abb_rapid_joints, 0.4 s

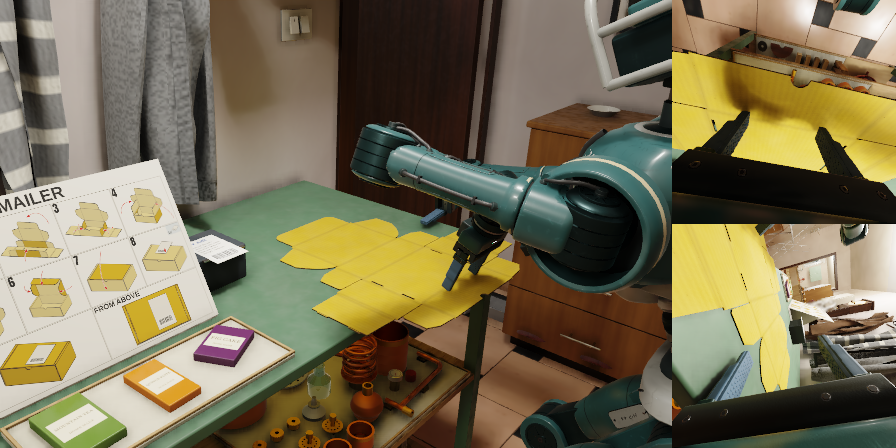R joints 57 35 -53 43 143 -88 -8, 570 -194 827, -1 99 -13, 0 13 99, 88. L joints 100 13 -110 125 68 -78 116, 344 8 786, 35 0 -94, 1 100 0, 88. Torso joints 266. Base. Camera -206 1023 1359, 61 -70 -38, -75 -66 2
T_ROB_R: MoveAbsJ [56.9,34.8,-52.6,43.4,142.6,-87.8,-7.9], vmax, fine, tool0;
T_ROB_R: g_MoveTo 87.9;
T_ROB_L: MoveAbsJ [99.8,12.6,-110.4,124.8,68.2,-77.8,116.1], vmax, fine, tool0;
T_ROB_L: g_MoveTo 88.3;
Set_torso [266.2];
Set_base [0.0,0.0,0.0];

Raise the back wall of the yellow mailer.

T_ROB_R: MoveAbsJ [54.5,33.1,-50.0,48.0,139.4,-83.5,-5.6], vmax, fine, tool0;
T_ROB_L: MoveAbsJ [97.3,11.7,-112.9,123.5,64.5,-76.5,117.1], vmax, fine, tool0;
Set_base [0.0,0.2,0.0];
